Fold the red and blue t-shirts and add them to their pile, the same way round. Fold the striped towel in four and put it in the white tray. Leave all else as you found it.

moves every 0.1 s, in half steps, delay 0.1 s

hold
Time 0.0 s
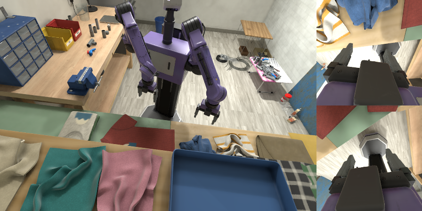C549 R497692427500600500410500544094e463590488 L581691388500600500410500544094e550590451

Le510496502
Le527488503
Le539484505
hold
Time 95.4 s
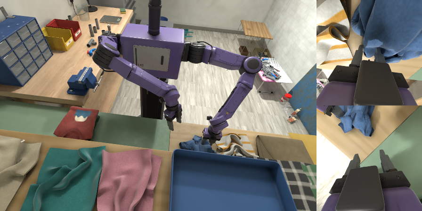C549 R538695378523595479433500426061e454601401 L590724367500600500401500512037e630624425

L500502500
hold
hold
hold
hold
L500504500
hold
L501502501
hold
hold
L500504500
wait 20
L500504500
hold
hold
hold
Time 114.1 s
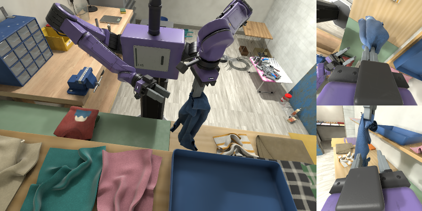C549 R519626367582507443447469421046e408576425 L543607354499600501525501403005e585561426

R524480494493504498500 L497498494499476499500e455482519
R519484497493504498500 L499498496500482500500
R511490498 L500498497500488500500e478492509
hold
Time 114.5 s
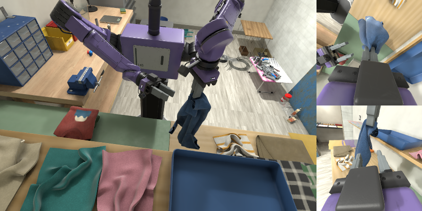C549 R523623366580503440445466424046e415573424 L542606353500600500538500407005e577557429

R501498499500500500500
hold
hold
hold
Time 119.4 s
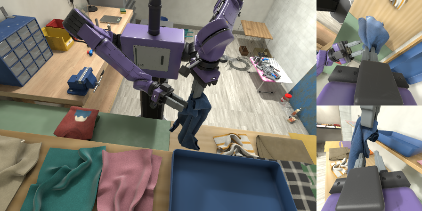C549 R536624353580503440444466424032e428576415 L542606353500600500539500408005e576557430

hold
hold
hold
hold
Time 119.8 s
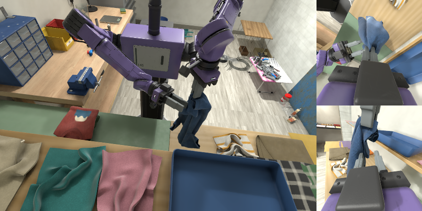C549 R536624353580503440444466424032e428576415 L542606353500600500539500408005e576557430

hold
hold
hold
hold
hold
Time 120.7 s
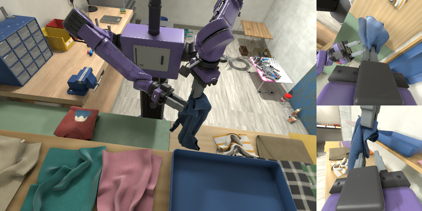C549 R536624353580503440444466424032e428576415 L542606353500600500539500408005e576557430

hold
hold
hold
hold
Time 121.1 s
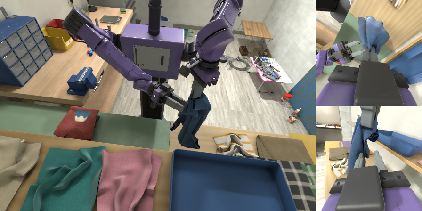C549 R536624353580503440444466424032e428576415 L542606353500600500539500408005e576557430

hold
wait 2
R504500499
R507500496
R513500494
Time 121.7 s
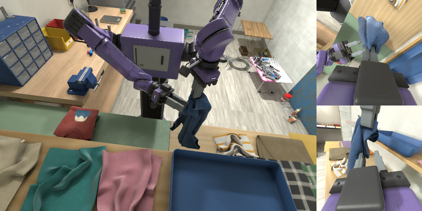C549 R537624353580503440444466424032e429576415 L542606353500600500539500408005e576557430

R516500491e509510489
R517502489e512510489
R517502489
R516502488
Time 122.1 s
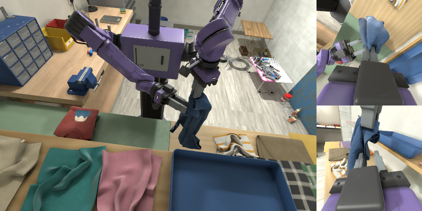C549 R539624351580503440444466424032e430578414 L542606353500600500539500408005e576557430

R516502488
R516502488
R515502489
R510500491
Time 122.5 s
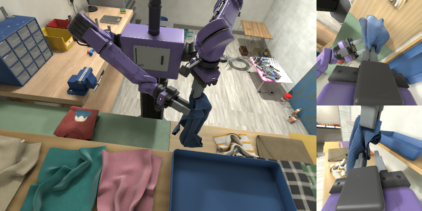C549 R542625349580503440444466424032e433579412 L542606353500600500539500408005e576557430

R507500493
hold
hold
hold
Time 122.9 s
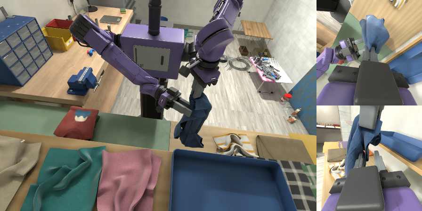C549 R543625348580503440444466424032e435579412 L542606353500600500539500408005e576557430

hold
hold
hold
R500500500
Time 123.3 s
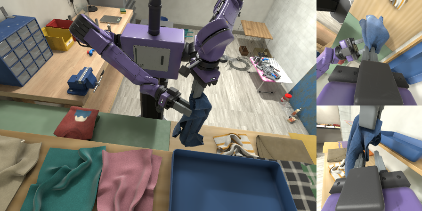C549 R543625348580503440444466424032e435579412 L542606353500600500539500408005e576557430

hold
hold
R501500501500500500492
hold
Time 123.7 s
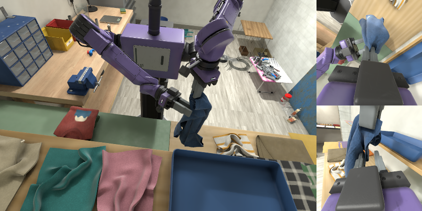C549 R543625348580503440444466424032e435579412 L542606353500600500539500408005e576557430

R503500503500500500491
R503502503
R504502504500500500493
hold
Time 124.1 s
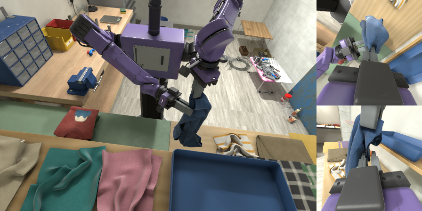C549 R544625348580503440444466424008e435579412 L542606353500600500539500408005e576557430

R501502504500500500495
R501502504
R503502506
R503500503
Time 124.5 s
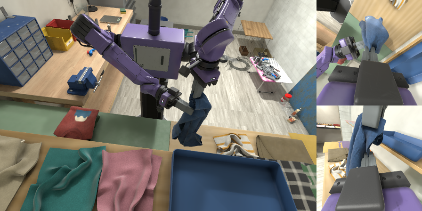C549 R544626349580503440444466424003e436579412 L542606353500600500539500408005e576557430

hold
hold
hold
hold
hold
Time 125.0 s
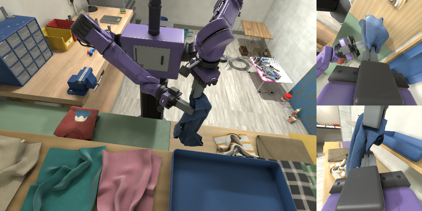C549 R545626349580503440444466424003e436579412 L542606353500600500539500408005e576557430

hold
hold
hold
hold
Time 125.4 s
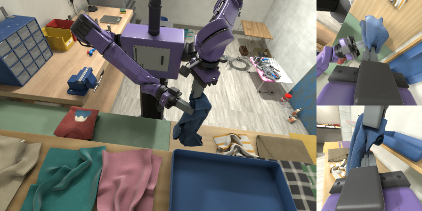C549 R545626349580503440444466424003e436579412 L542606353500600500539500408005e576557430

hold
hold
hold
hold
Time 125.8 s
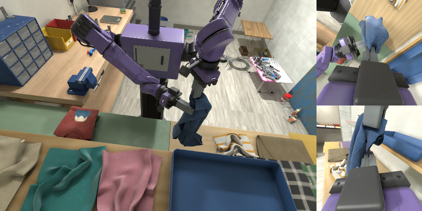C549 R545626349580503440444466424003e436579412 L542606353500600500539500408005e576557430

hold
hold
hold
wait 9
R491496505504500504500
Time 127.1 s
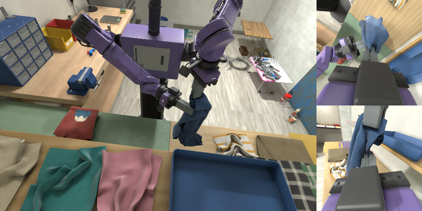C549 R545626349580503440444466424003e436579412 L542606353500600500539500408005e576557430

R483492511508500509500
R472484517512500513500
R464480522516500518500
R458478525519500521500
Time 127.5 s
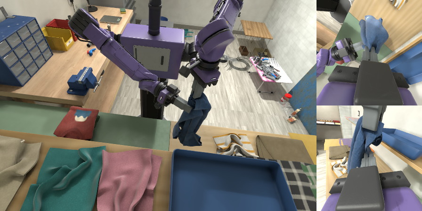C549 R542624351580510440446467423003e434576415 L543606353500600500539500408005e576557430

R456478526520500522500
R459480526519500521500
R465480524518500519500
R471484518515500516500
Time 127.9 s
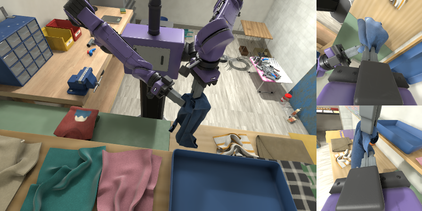C549 R534620355577526442450469419003e429567425 L542606353500600500539500408005e576557430

R478488515511500512500
R485494508507500507500
L500500500
hold
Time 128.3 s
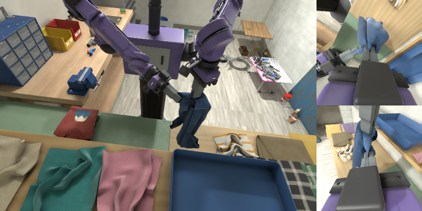C549 R530618358575535444452471417003e427563432 L542606353500600500539500408005e576557430

hold
hold
hold
hold
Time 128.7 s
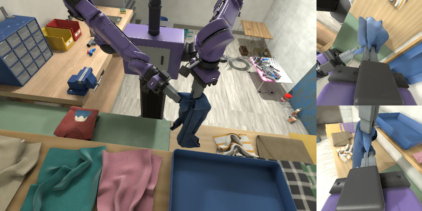C549 R530618358575535444452471417003e427563432 L542606353500600500539500408005e576557430

hold
L500500500500500500540
hold
hold
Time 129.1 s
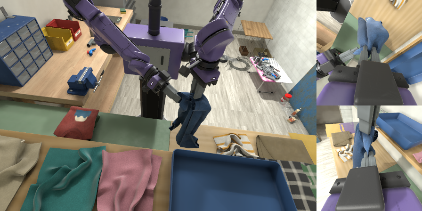C549 R530618358575535444452471417003e427563432 L542606353500600500539500408029e576557430

hold
hold
hold
hold
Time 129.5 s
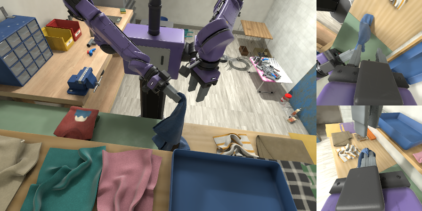C549 R530619358575535444452471417003e427563432 L542606353500600500539500408045e576557430

hold
hold
hold
hold
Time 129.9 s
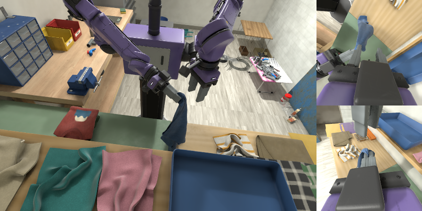C549 R530618358575535444452471417003e427563432 L542606353500600500539500408045e576557430

hold
hold
R493496504505500506500 L508490503500506500500
R484492506511502512500 L520480507500512500504
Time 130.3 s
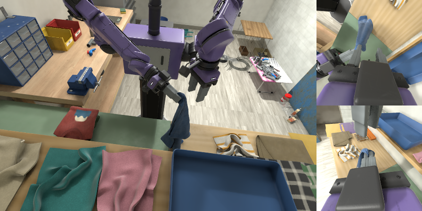C549 R530619358575535444452471417003e427563432 L542606353500600500539500408045e576557430

R474486510518502519500 L532470509500520500500
R470484511522502524500 L542466510500526500500
R468484513523502525500 L548474511499534501500
R470486509520500522500 L546486509497538506500
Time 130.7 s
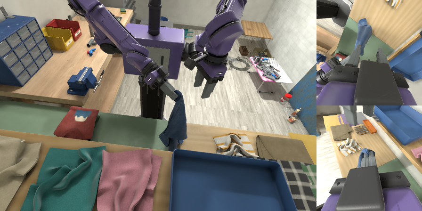C549 R526616359570549448454474415003e428560438 L548601355500600500528500404049e579557431

R473486506518500519500 L546496509495542507500e576522506
R474488504515500516500 L546500509495544510500e588534501
R477488505513500515500 L546502509494546511500e592542497
R480490505513500515500 L548504508494546511500e585544498
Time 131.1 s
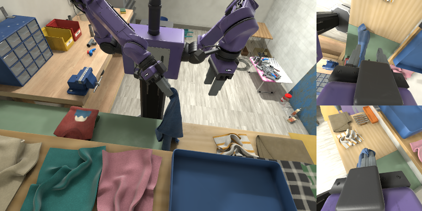C549 R521614360563562453457478413003e429557443 L556600356495600498503498400049e590560433

R481490506513500515500 L546506509494546511500e576546501
R481490506513500515500 L545506511494546511500e571548500
R481492506514500512500 L542508510494546511500e571556495
R483492505514500512500 L539508510494546511500e570566488
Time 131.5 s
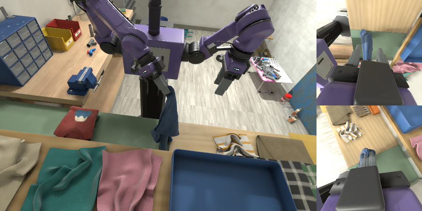C549 R518612361558570458459481411003e431557445 L564601358487599496475493403049e604568433

R483492505512500513500 L536508510494546511500e567572482
R484494504513500515500 L536508510494546511500e559574481
R486492505513502515500e510500493 L534508510494546511500e550570481
R487494504513500515500e506504489 L529510511494546511500e540562488
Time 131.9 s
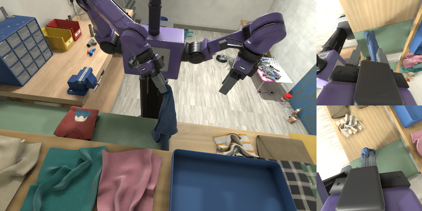C549 R515611362551579465460485410003e433556445 L571603360478598497448486416049e618583430

R487496504511500512500e501506486 L524512511490544512500e536558495
R489496502508500509500e498506486 L519514509485542511500e536560497
R491496502505500506500e493506490 L518516511480542510500e535562503
R491496502504500504500e493504490 L518518511477540510500
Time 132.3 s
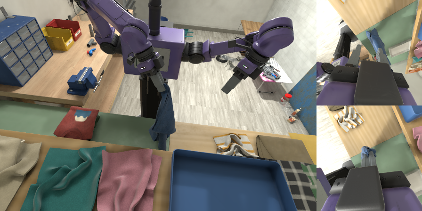C549 R513610363546583469460488409003e433557443 L575605361472596496431477431049e623591429

R491496502504500504500e495504491 L518522511475540512500
R493494501504500504500 L517526509477540513500
R494494503504500504500 L515530511478540512500
R494496503504500504500 L515534511478540512500
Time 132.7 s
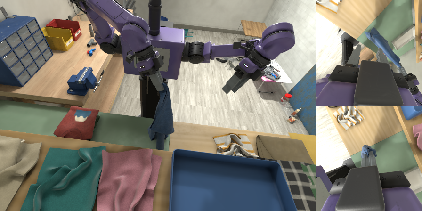C549 R512610363544585471461489409003e432557442 L578609363463593491419463454049e629601432

R494496503504500504500 L514536512477540510500
R493496501504500504500 L512538510475540512500
R493496501504500504500 L511540512475540512500
R494498503506500503500 L511540509478540512500
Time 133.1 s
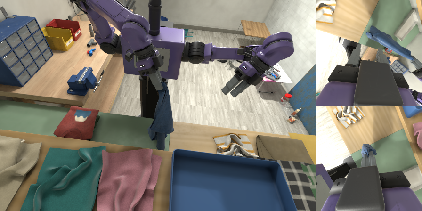C549 R510609363541587473461490408003e433557441 L580616365454588487414452484049e634614437

R496498501506500503500 L508542509478540512500
R496498501504500504500 L507544507478540512500
R496498501504500504500 L505544509475540512500
R494500503504500504500 L505544509475540512500
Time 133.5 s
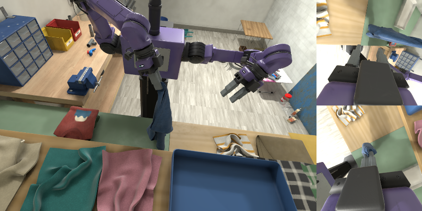C549 R510609363539589475461491408003e433558441 L582623366446583488416446508049e635620440

R496498501504500504500 L502544509475540512500
R496500501504500504500 L500544506475540512500
L497542503473536511500
L494542500468530513500
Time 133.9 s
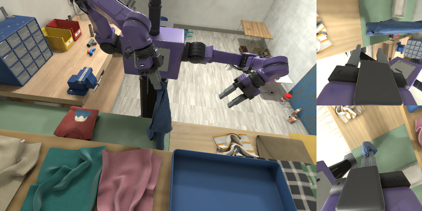C549 R509609364537590477461492408003e435558440 L582631368436576490427444539049e636629445

R499500501501500501500 L492542500464526514500
L490542498462524515500
R499498501 L486544499461524517500
L483546499461524517500
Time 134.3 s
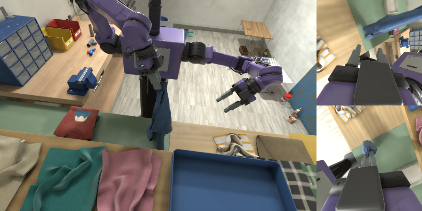C549 R509609364536591478461493408003e435558440 L581638367429569485437448558049e636636449

L479546500460524515500
R497500500 L477546502461524514500
L474548502461524514500
L473550503462524515500e485542525
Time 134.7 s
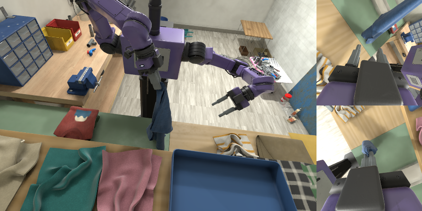C549 R509609364536591478461493408003e435558440 L577646367421558481452459577049e633646454

L472550502461524517500e483540523
L470552503461524517500e481544520
L467554503461524517500e478548515
L466554504462524515500e483536511
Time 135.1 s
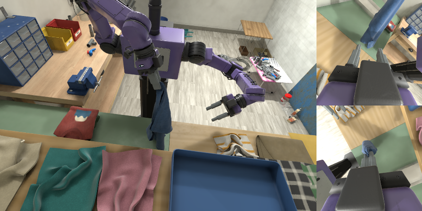C549 R509609364536591478461493408003e435558440 L572655368413546481467475591049e630653457

L466550504464522514500e485530508
L469546504467520511500e488522505
L474538504473516511500e491516502
L479528503480512508500e496508501
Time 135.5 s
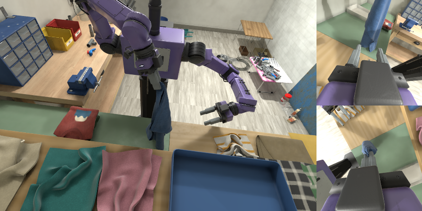C549 R509609364536591478461493408003e435558440 L566664368407534485482495598049e627660459

L489518502488506505500e499502501
hold
hold
hold
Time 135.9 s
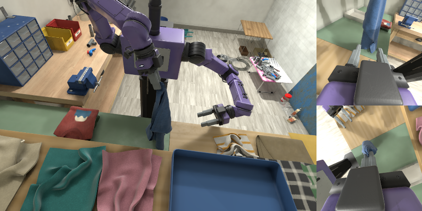C549 R509609364536591478461493408003e435558440 L564666369406531486485500599049e627660459

hold
hold
hold
hold
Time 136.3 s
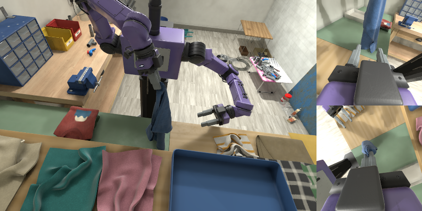C549 R509609364536591478461493408003e435558440 L564666369406531486485499599049e627660459

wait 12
R497496500501506499500
R496494498504514499500e499500501 L499498501499502501500
R494492497506526497500e499500499 L497496500
R493490495509532498500e496502496 L497494500
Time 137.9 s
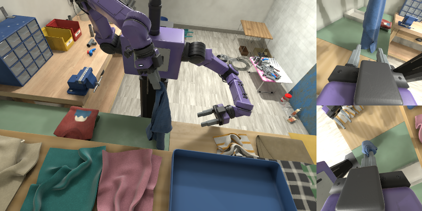C549 R508608363535591477457494410003e435558440 L564666369406530486486500599049e627660459

R492488494510536496500e499502496 L497494500500500503500
R492488494510538496500e502502496 L497494500
R492490494509538498500e506500500 L496496501500500503500
R493490495509538498500e510498502 L496494501500500503500
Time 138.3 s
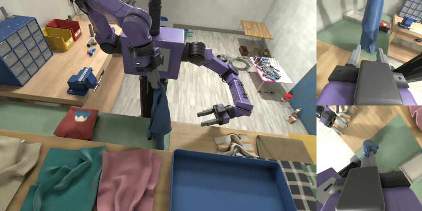C549 R507606362532592475439500421003e434558440 L564665369405529486486500599049e627660459

R492490494509538498500e514498503 L496496501
R492490494509538498500e513498502 L494494500500500503497
R492492494509540498500e514498501 L494496500
R492492494509540498500e513498499 L494496500498500504500
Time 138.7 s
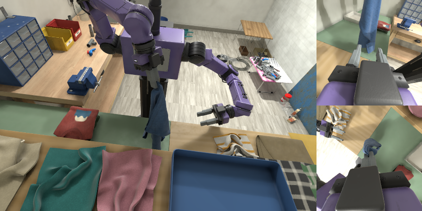C549 R506605361526593473420505440003e437558440 L563664369405528487486500599046e627661458

R492494494510538496500 L493496501
R493496495510538496500 L493496501
R493496495510538496500e514500501 L493494501
R493496495507538496500e507502496 L493496501500500503500
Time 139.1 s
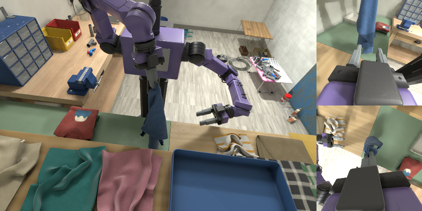C549 R504604360522594473410509457003e439557440 L562664369404526486486500599046e626661458

R492496494507538496500e509502498 L492494500
R493496493506538495500e513498502 L490496501
R493496493506538495500e511500501 L490494501499500501500
R495498494506538495500e507502496 L490496501e504492499
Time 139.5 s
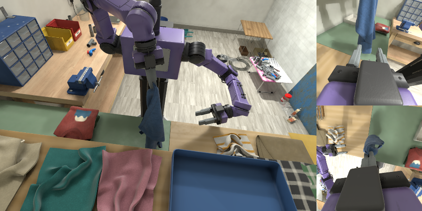C549 R503603359518594472403513482003e441557440 L560663369404525486486500599046e626662458

R495498494506540495500e507502496 L487496501500500503500e509486498
R493498493506540495500 L487496501e510482499
R493498493506538495500 L486496502500500503500e507488499
R493498493506538495500 L486496502e501496499
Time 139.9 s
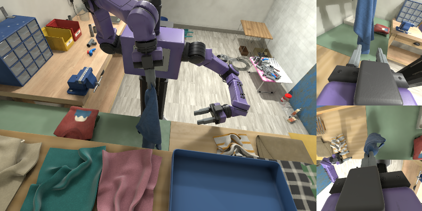C549 R502603358514595472402517506003e443558440 L558662369404524486486500599046e628659458

R493496495504538496500 L486496502
R493496495504540496500 L484496501500500503500
R493498495506538495500 L484496501
R495500494506538495500 L484496501
